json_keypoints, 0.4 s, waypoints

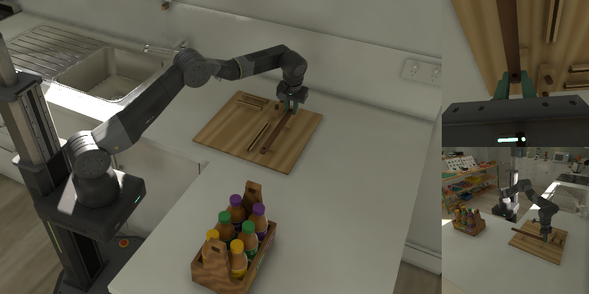R 578 580 989, 2 18 -98, -99 10 0, 19. Camera 827 -724 1924, -29 70 -65, 92 39 0
{"arm": {"points": [575.5, 557.7, 1107.3, 597.2, 577.6, 989.3, 558.3, 581.5, 989.3]}}

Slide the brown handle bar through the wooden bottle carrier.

{"arm": {"points": [607.4, 418.1, 1179.3, 618.6, 438.4, 1061.2, 598.7, 440.1, 1061.3]}}
